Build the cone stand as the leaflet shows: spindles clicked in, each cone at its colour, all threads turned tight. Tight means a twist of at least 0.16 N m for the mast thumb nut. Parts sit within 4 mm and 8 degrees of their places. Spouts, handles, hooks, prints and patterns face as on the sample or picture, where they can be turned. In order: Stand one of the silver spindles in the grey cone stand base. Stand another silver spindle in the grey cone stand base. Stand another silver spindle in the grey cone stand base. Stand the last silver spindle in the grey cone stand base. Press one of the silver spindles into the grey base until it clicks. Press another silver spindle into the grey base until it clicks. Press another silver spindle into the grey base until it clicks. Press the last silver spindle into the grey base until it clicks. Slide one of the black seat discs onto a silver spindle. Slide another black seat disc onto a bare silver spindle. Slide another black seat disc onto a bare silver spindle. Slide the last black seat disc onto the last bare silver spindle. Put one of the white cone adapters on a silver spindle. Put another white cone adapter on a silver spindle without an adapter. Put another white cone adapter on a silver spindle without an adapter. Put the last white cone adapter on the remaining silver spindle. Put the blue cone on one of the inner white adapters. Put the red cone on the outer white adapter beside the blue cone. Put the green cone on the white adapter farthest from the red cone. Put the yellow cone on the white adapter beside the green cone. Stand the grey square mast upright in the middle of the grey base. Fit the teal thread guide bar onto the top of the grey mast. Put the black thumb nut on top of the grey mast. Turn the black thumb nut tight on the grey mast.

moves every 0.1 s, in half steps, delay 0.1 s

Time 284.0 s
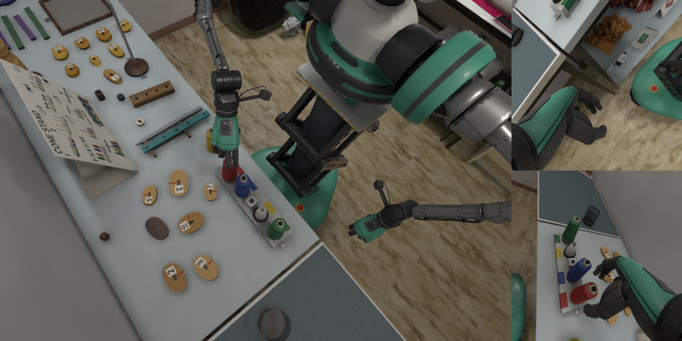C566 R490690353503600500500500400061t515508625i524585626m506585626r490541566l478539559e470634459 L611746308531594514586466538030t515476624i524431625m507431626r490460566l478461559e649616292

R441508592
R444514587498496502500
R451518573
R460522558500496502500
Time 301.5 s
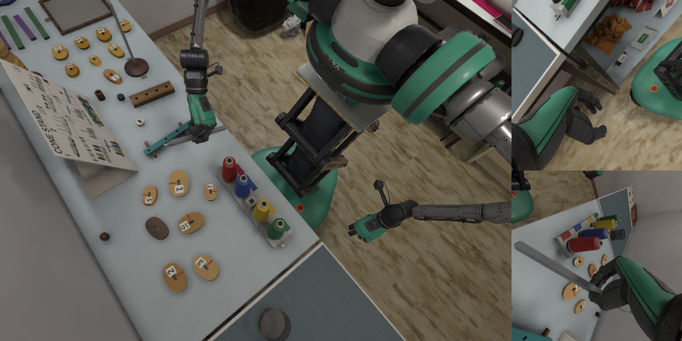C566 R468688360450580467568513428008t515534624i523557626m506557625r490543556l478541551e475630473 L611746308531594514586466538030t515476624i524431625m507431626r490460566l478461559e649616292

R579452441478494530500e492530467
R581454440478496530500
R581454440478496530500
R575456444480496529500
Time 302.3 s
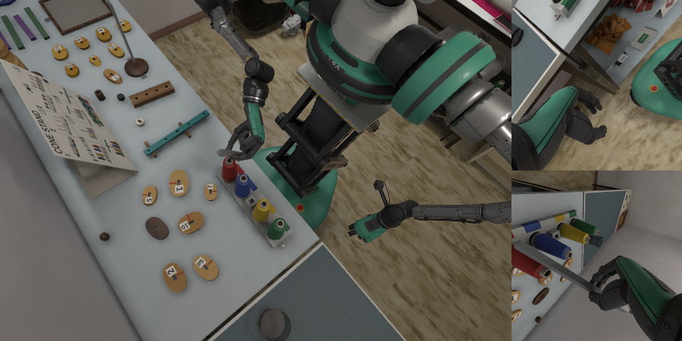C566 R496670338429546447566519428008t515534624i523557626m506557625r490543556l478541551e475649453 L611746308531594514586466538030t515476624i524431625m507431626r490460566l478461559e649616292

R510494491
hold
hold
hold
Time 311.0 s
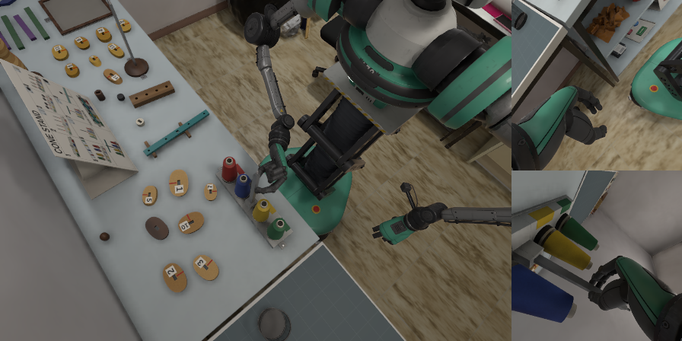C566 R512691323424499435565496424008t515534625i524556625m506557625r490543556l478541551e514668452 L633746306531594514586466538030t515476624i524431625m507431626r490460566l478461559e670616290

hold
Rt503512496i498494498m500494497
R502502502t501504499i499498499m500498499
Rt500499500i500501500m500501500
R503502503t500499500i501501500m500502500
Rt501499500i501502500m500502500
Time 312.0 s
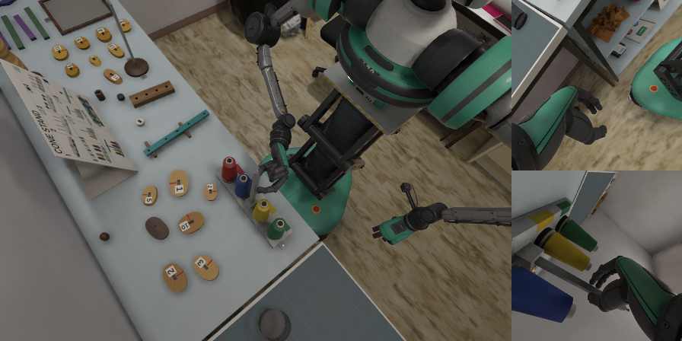C566 R515691325424500435565496424019t515528625i524562625m507563625r490543556l478541551e515668455 L633746306531594514586466538030t515476624i524431625m507431626r490460566l478461559e670616290

R509490582482520486500t500487500i499515500m500515500r500499504e513488555
R481500588477526481500r500498506
R463504582475528479500r500499505l500500502
R451508575475526479500t500499500
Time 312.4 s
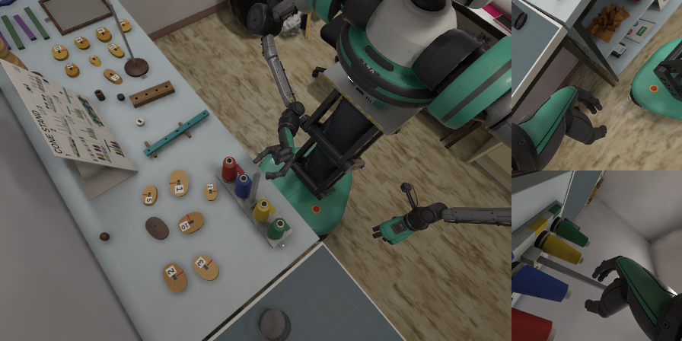C566 R515690341416502445553481418049t515515625i524578625m507579625r490541562l479539556e517665466 L633746306531594514586466538030t515476624i524431625m507431626r490460566l478461559e670616290

R450508569474526477500l500500502
R449508563474524477500r500500501
R452508558474524477500l500500502
R451508554474524475500
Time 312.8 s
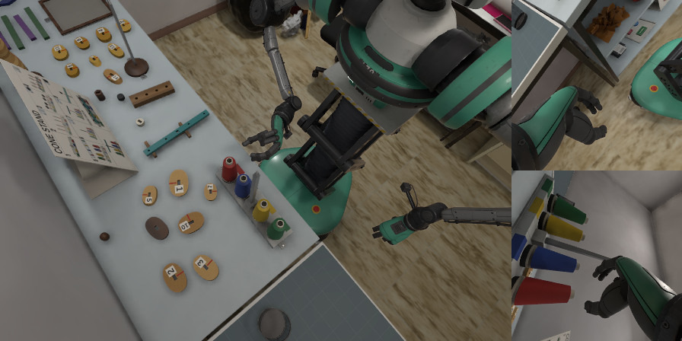C566 R504692355409508459535459416050t515514625i523579625m507580625r490540565l478539558e518662472 L633746306531594514586466538030t515476624i524431625m507431626r490460566l478461559e670616290

R452508552476522475500
R454508550476522475500
R455508547477522472500
R457506545477522472500
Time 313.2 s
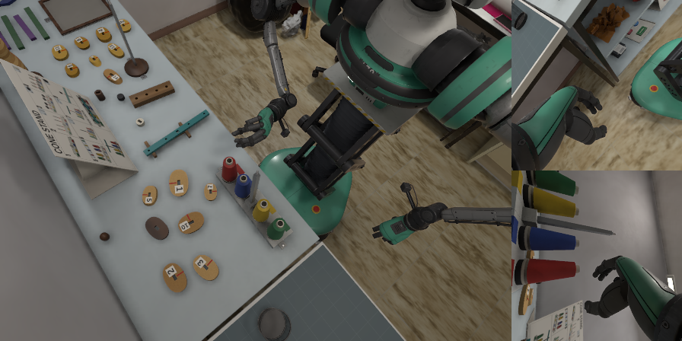C566 R495694366406519471513440421050t515514625i523579625m507580625r490540566l478539559e519660475 L633746306531594514586466538030t515476624i524431625m507431626r490460566l478461559e670616290

R458506542477522472500e496490509
R458506538479522472500
R457506537481524471500
R459506534481524471500
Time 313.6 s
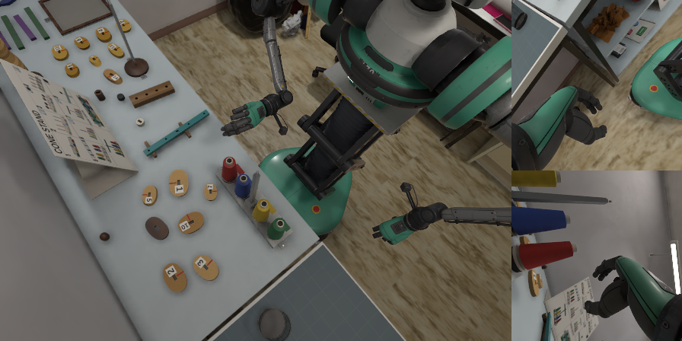C566 R486696375408534481488429431050t515514625i523579625m507580625r490540566l478539559e519658477 L633746306531594514586466538030t515476624i524431625m507431626r490460566l478461559e670616290

R460506532482526473500
R460506530482526473500
R461506527484526473500
R461506525485528473500
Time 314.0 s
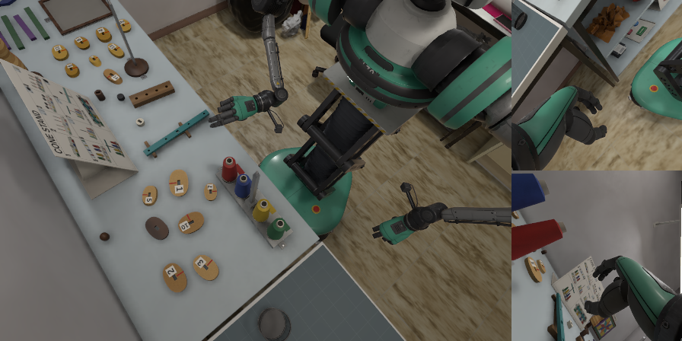C566 R478698382414550491463426445050t515514625i523579625m507580625r490540566l478539559e519657478 L633746306531594514586466538030t515476624i524431625m507431626r490460566l478461559e670616290

R460508523486530474500
R462508521486530474500
R463510519486530476500
R462508515488530476500
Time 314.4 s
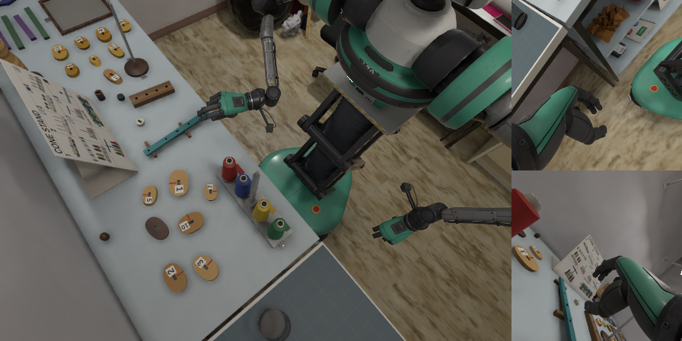C566 R470700387424565502440430462050t515514625i523579625m507580625r490540566l478539559e520659477 L633746306531594514586466538030t515476624i524431625m507431626r490460566l478461559e670616290

R462510513488532476500
R463510510489532478500e498518472
R465512508487534478500e497520468
R464512506487534478500
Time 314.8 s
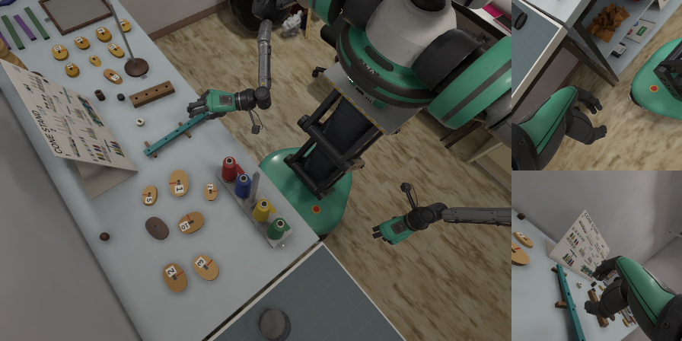C566 R463703389437577511423439483050t515514625i523579625m507580625r490540566l478539559e519663471 L633746306531594514586466538030t515476624i524431625m507431626r490460566l478461559e670616290

R464512504487534478500
R464512502487532480500
R466512502487534480500
R465514500487534480500
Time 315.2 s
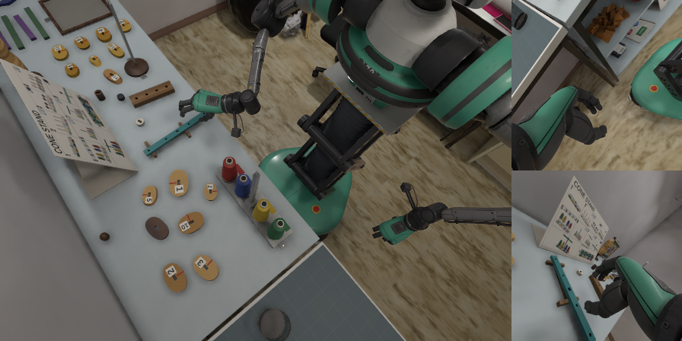C566 R456706391452586516413451508050t515514625i523579625m507580625r490540566l478539559e520668463 L633746306531594514586466538030t515476624i524431625m507431626r490460566l478461559e670616290

R467514499487534480500
R469516497486534483500
R469516497486534483500
R468518495485532481500
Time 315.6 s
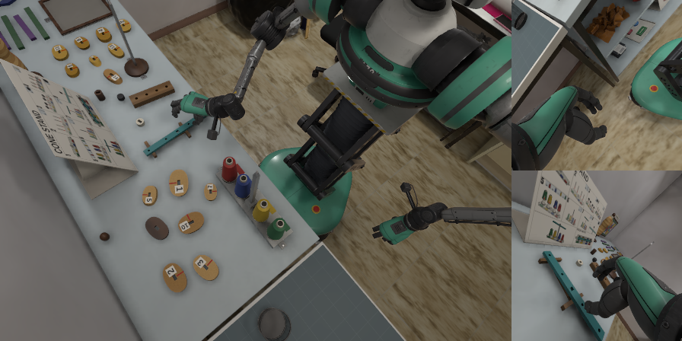C566 R450709390469593517413464533050t515514625i523579625m507580625r490540566l478539559e519672452 L633746306531594514586466538030t515476624i524431625m507431626r490460566l478461559e670616290

R470518497483532481500
R472520494483532481500
R472520496484532483500
R474520496484530483500
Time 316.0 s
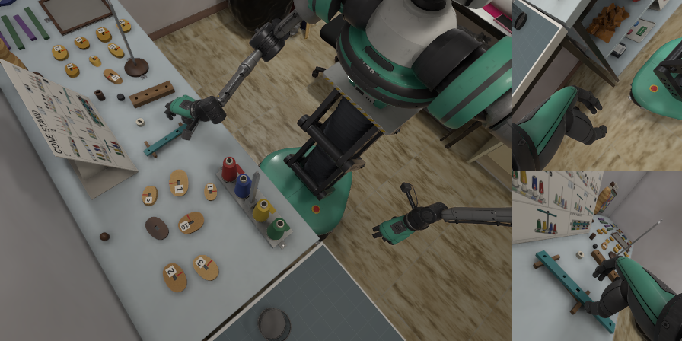C566 R444714389485598512419481556050t515514625i523579625m507580625r490540566l478539559e518673440 L633746306531594514586466538030t515476624i524431625m507431626r490460566l478461559e670616290

R481520496484526485500e486494466
R487518497485520487500
R492514500490516490500
R496508501493510495500
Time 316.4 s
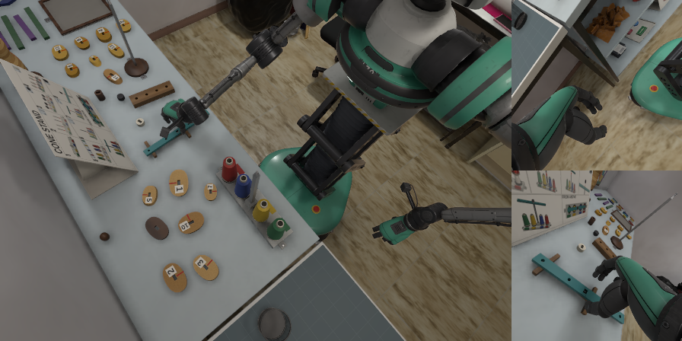C566 R441718388497600503429496570050t515514625i523579625m507580625r490540566l478539559e516672435 L633746306531594514586466538030t515476624i524431625m507431626r490460566l478461559e670616290

R498502500498504498500
R500502500
R500500500500500498500
R500502500
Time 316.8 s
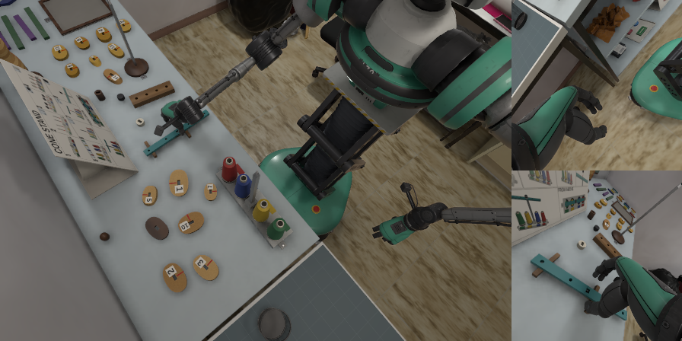C566 R441719388499600501431499572050t515514625i523579625m507580625r490540566l478539559e516672434 L633746306531594514586466538030t515476624i524431625m507431626r490460566l478461559e670616290

hold
R500502500498502500500
hold
hold
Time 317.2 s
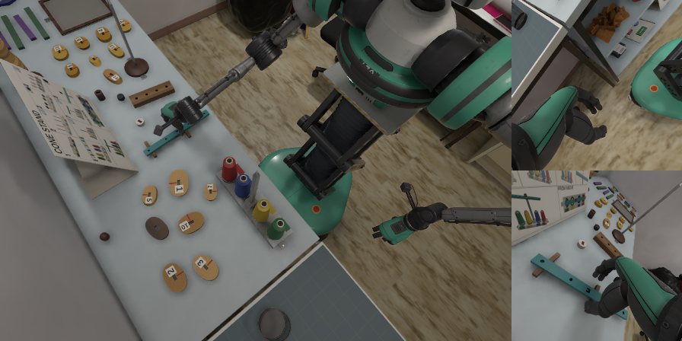C566 R441719388499600500432500573050t515514625i523579625m507580625r490540566l478539559e516672434 L633746306531594514586466538030t515476624i524431625m507431626r490460566l478461559e670616290

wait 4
R499516504t500505500i500495500m500495500
R497532507
R497538507t500501500i500499500m500499500
R499530504t500505499i500498500m500498500
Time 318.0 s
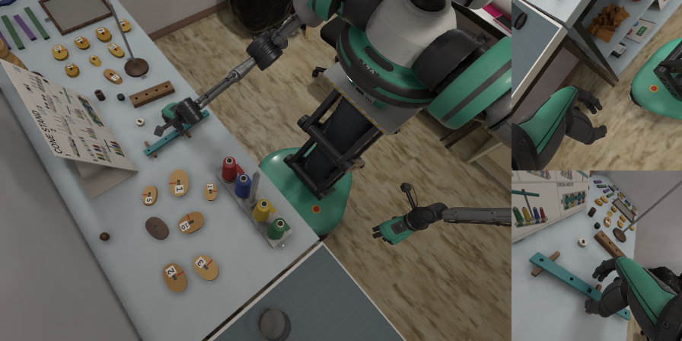C566 R440723389499600500431500573042t515518625i523575625m507575625r490540566l478539559e516672434 L633746306531594514586466538030t515476624i524431625m507431626r490460566l478461559e670616290

R500522502500502500500t500501499i500499500
R500518500t500506499i500496500m500497500
R500510500t500499500i501500500m500499500
Ri500501500
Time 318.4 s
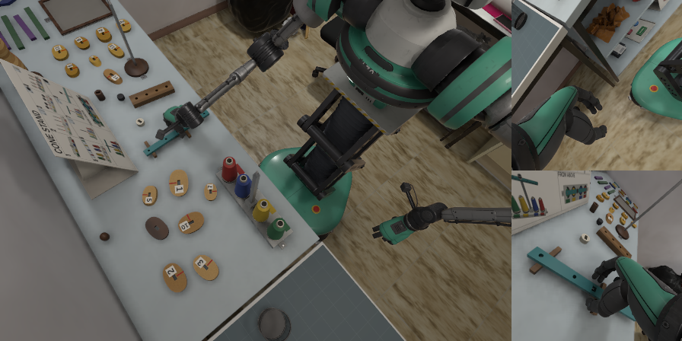C566 R440728389500600500432500573037t515521624i523573625m507574625r490540566l478539559e517673433 L633746306531594514586466538030t515476624i524431625m507431626r490460566l478461559e670616290

R500500500
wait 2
Rt500505500i500495500m500495500
hold
Ri500495500
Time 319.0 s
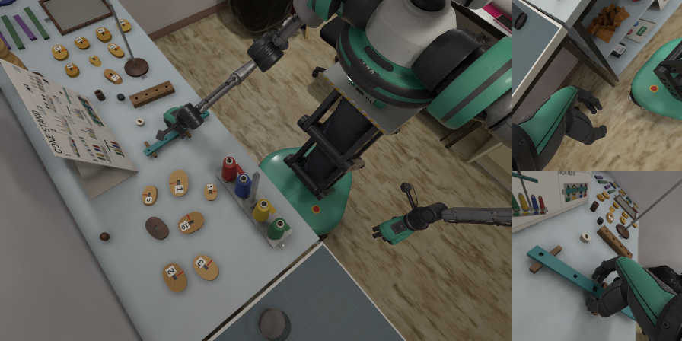C566 R440728389499600500432500573035t515521624i524572625m507571625r490540566l478539559e517673433 L633746306531594514586466538030t515476624i524431625m507431626r490460566l478461559e670616290

Rt500504500i500495500m500495500
Ri500495500m500495500
Rt500503500i500495500
Rt500504500i500495500m500495500
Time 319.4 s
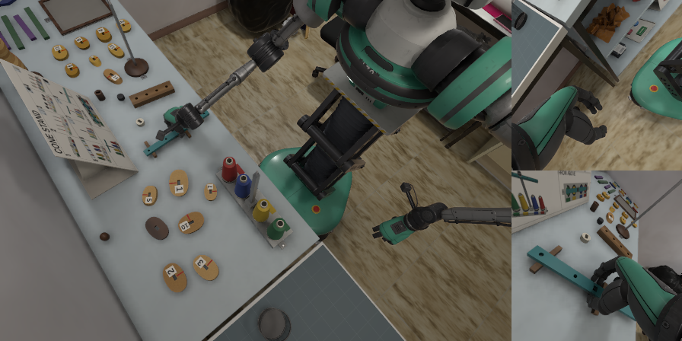C566 R440728389499600500432500573025t515526624i524566625m507565625r490540566l478539559e517673433 L633746306531594514586466538030t515476624i524431625m507431626r490460566l478461559e670616290

Ri500495500m500495500
Rt500504500i500495500m500495500
Rt500502499i500498499m500499499
Rt500509498i499497499m499497499r500500499l501500499
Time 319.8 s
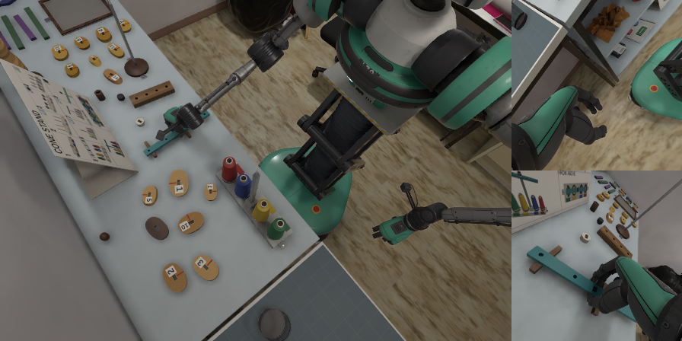C566 R440728389499600500432500573019t515527625i524562626m507562626r490540566l478539559e517673433 L633746306531594514586466538030t515476624i524431625m507431626r490460566l478461559e670616290

Rt501515496i499495498m499495497r500500497l501500497
R500486500500498500500t501517495i499493497m499493497
R502464500500496500500i499491498m500492497r500500497
R509440496500488500500r500500497l501501498
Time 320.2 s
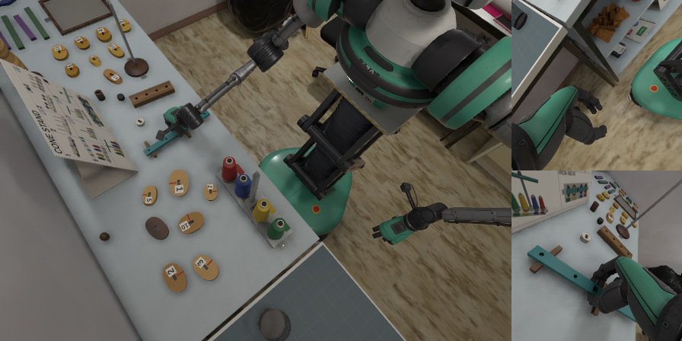C566 R440726389499600500431500573017t515529624i524562625m506562625r490540563l479539557e517672434 L633746306531594514586466538030t515476624i524431625m507431626r490460566l478461559e670616290

R522424489498478498500i499491498l501501498
R538416477495470497500r500500497l500501498e501498539
R549412464491464498500
R557416452489462496500r500501497l500500498
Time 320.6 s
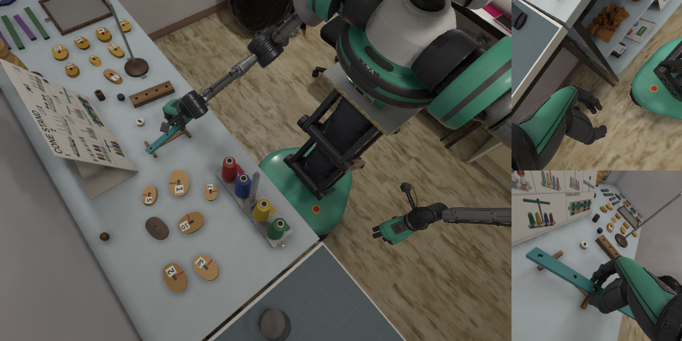C566 R446711386500600498421502561017t515529624i524561626m506562625r490540560l479540554e517672441 L633746306531594514586466538030t515476624i524431625m507431626r490460566l478461559e670616290

R557420444487460497500
R553424437487462497500t502515496l500501498
R549428427487462499500r499501498
R543430418485462499500
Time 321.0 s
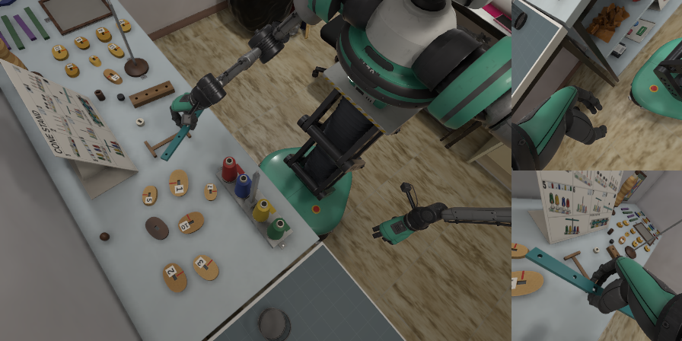C566 R457695374503599490407507537017t515529624i524561626m507562625r491541558l479541552e517672441 L633746306531594514586466538030t515476624i524431625m507431626r490460566l478461559e670616290

R540434413488460501500
R539436409490460502500r500502499l500501499e478486458
R540438407495460505500
R542438406497460507500
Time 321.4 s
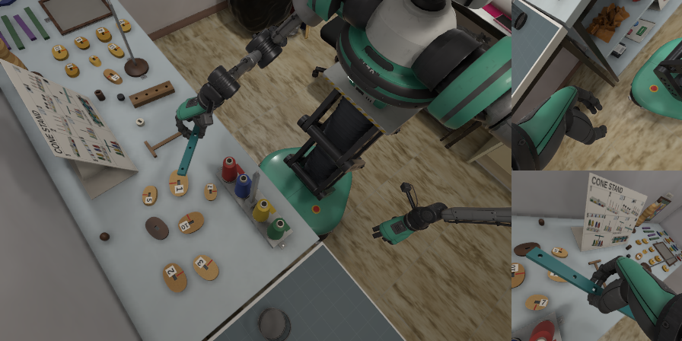C566 R466682356506599484401507510017t515529624i524561626m506562625r490542556l478542551e514670432 L633746306531594514586466538030t515476624i524431625m507431626r490460566l478461559e670616290

R544440406502462508500
R551442410506462507500
R558442415508462508500
R567444425510460508500
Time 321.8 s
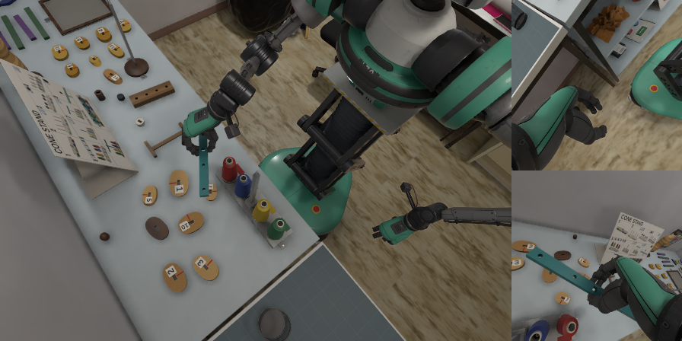C566 R475670338505599488401502483017t515529624i524561626m506562625r490543556l478542551e511665418 L633746306531594514586466538030t515476624i524431625m507431626r490460566l478461559e670616290

R577444435510460508500e489466443
R588448447510462506500e478456458
R595450458510462506500e466444469
R593460468507466505500e466444477
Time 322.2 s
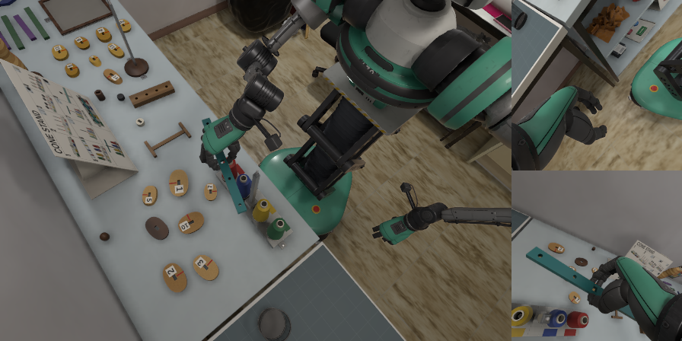C566 R492659325501600496410499457017t515529624i524561626m506562625r490543556l478542551e507656408 L633746306531594514586466538030t515476624i524431625m507431626r490460566l478461559e670616290

R585472478504470501500e477458481
R569486488502476500500e483472489
R548500495502482498500e489484498
R526508498502490498500
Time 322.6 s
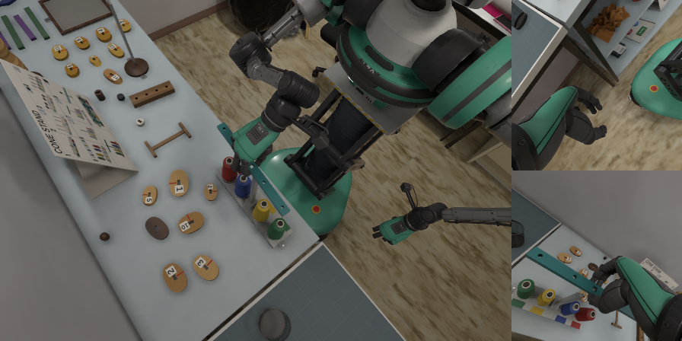C566 R508655321499600500420499440017t515529624i524561626m506562625r490543556l478542551e503649406 L633746306531594514586466538030t515476624i524431625m507431626r490460566l478461559e670616290

R510508500500494498500
hold
hold
hold
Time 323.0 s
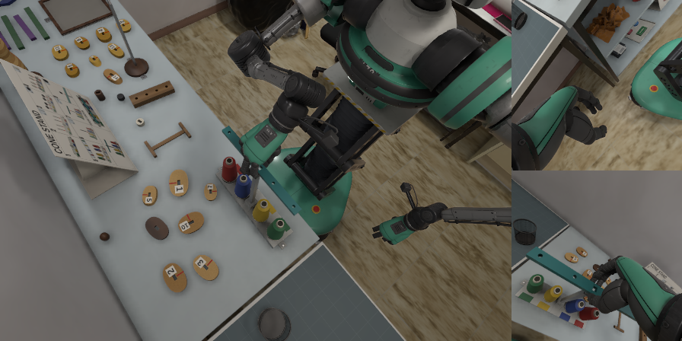C566 R510656321500600500422500437017t515529624i524561626m506562625r490543556l478542551e503650406 L633746306531594514586466538030t515476624i524431625m507431626r490460566l478461559e670616290

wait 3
R496508501500502498500
R492516502497504497500
R493518504
R497512503
